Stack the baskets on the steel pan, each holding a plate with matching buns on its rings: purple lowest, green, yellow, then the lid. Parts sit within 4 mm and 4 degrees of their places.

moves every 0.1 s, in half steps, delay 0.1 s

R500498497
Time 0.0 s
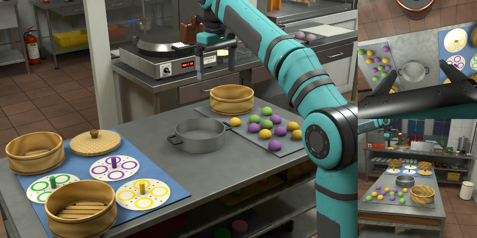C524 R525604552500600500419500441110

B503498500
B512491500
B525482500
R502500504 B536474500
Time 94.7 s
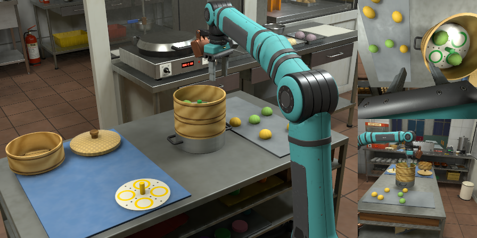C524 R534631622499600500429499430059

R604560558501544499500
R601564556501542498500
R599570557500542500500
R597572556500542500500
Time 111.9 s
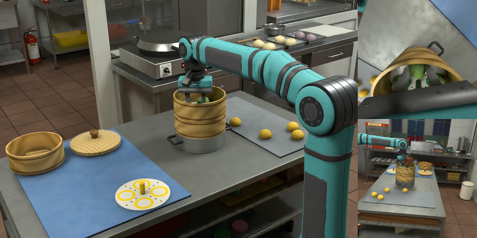C524 R509650587500600500401500513051

hold
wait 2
R502470500
R502440500
R500404498
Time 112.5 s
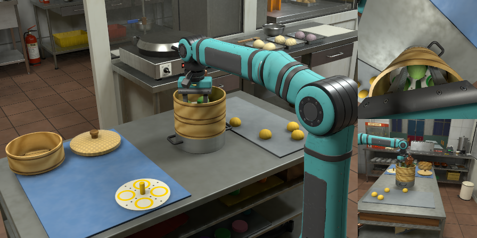C524 R509649587500600500401500513054

R491388495500500500497
R466396490
R438420486500498500497
R404456481
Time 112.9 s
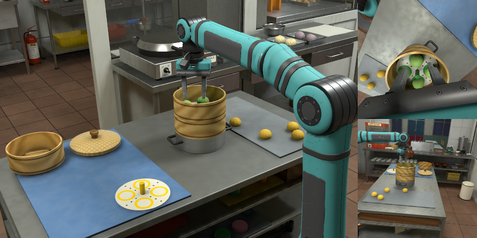C524 R506631586500600500401500514048

R382482476500500500497
R369504473
R367518473498500500497
R369528473
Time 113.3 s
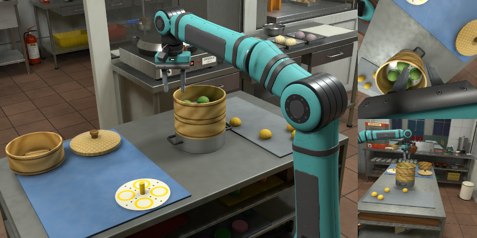C524 R486628583500600501401500513042

R369534473498500502497
R369538473500500502500
R372538474500500502497
R372540474
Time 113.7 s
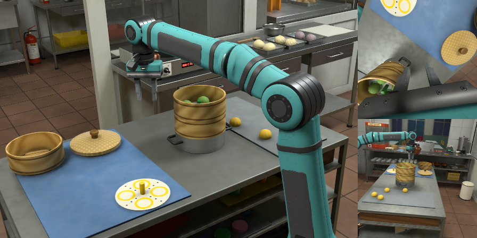C524 R463634578500600500401500513036

R374540474
R374540474
R374540474
R374540476
